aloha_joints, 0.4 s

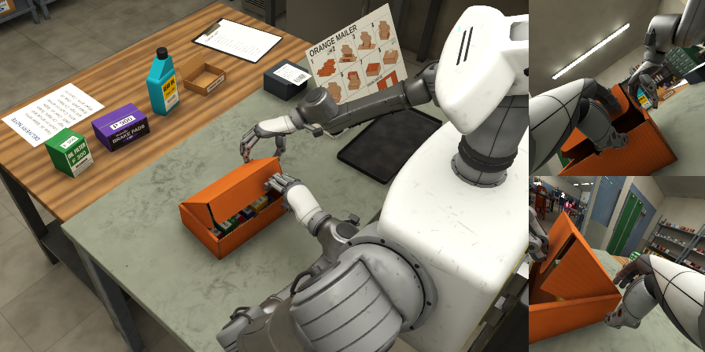R joints 37 56 -69 78 -25 21 96, 641 -224 94, 8 40 -91, 69 64 34, 59, tips 12 13 134, 25 87 135, 6 89 135, -11 89 131. L joints 29 5 -88 80 -63 -82 105, 501 -151 115, 78 -11 -61, -61 8 -79, 49, tips 13 -18 134, 25 -83 135, 6 -83 135, -11 -84 131. Torso joints 853. Base. Camera -33 510 1087, 46 -51 -73, -75 -66 -1
[0.500, 0.084, -1.539, 1.390, -1.100, -1.428, 1.828, 0.47, 0.013, -0.018, 0.134, 0.025, -0.083, 0.135, 0.006, -0.083, 0.135, -0.011, -0.084, 0.131, 0.640, 0.982, -1.202, 1.353, -0.438, 0.362, 1.677, 0.57, 0.012, 0.013, 0.134, 0.025, 0.087, 0.135, 0.006, 0.089, 0.135, -0.011, 0.089, 0.131, 0.853, 0.000, 0.000, 0.000]

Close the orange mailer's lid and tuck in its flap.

[0.486, 0.081, -1.549, 1.367, -1.112, -1.427, 1.849, 0.49, 0.013, -0.017, 0.134, 0.025, -0.086, 0.135, 0.006, -0.084, 0.135, -0.011, -0.084, 0.131, 0.599, 1.081, -1.207, 1.553, -0.467, 0.268, 1.720, 0.56, 0.012, 0.012, 0.134, 0.025, 0.087, 0.136, 0.006, 0.089, 0.135, -0.011, 0.089, 0.131, 0.852, 0.000, 0.000, 0.000]
